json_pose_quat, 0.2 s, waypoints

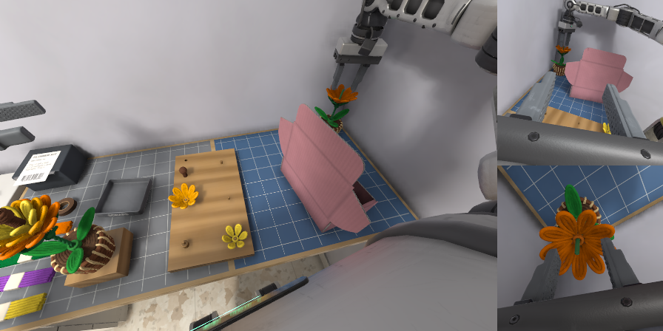R 505 -510 1001, 0 0 -100, 47 88 0, 48. L 429 183 1130, 1 -100 -2, -100 -1 0, 56. Base. Head -22 52. Camera 110 -29 1299, 57 -24 -78, -38 -92 0
{"right": {"position": [0.505, -0.510, 1.001], "rotation": [0.000, -0.243, -0.970, 0.000], "gripper": 0.048}, "left": {"position": [0.429, 0.183, 1.130], "rotation": [0.493, 0.506, -0.502, 0.499], "gripper": 0.056}, "base": [0.000, 0.000, 0.000], "head": [-0.392, 0.902]}

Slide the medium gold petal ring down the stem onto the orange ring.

{"right": {"position": [0.507, -0.475, 1.017], "gripper": 0.086}, "left": {"position": [0.429, 0.184, 1.130]}, "head": [-0.390, 0.901]}
